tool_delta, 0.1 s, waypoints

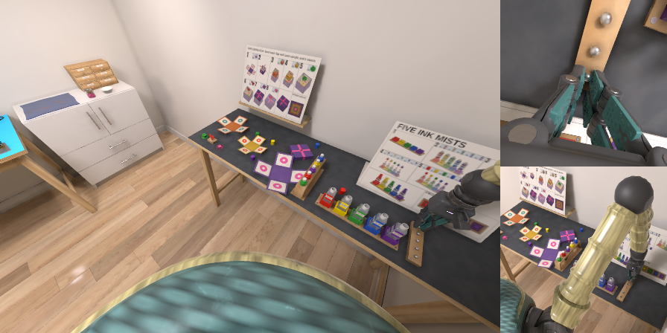R 637 591 273, 0 100 1, -78 0 63, 10. Camera 623, 0 73 69, 100 0 0

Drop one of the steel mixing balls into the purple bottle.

R506508470500500500490
